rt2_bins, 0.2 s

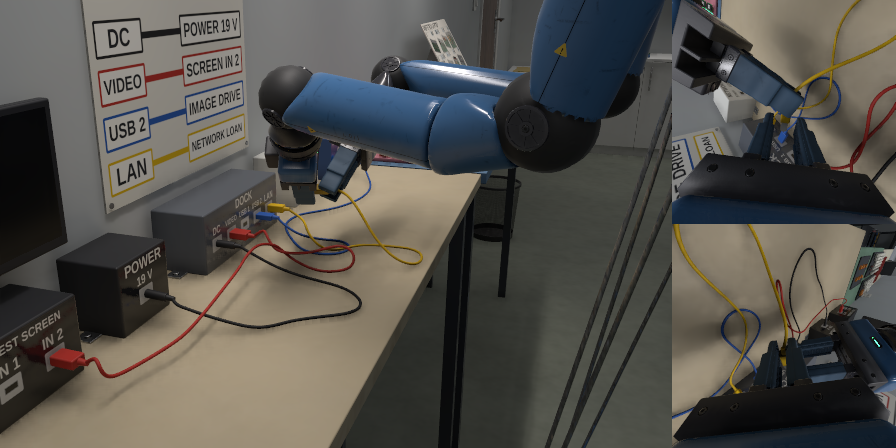R 493 -91 99, 24 72 -65, -18 69 70, 13. L 526 -74 104, 18 -69 -70, -18 68 -71, 30. Base. Camera 164 863 389, 30 -90 -33, -95 -32 0

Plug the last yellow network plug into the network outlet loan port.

0 128 128 128 128 128 128 255 126 136 136 129 127 128 174 128 128 128
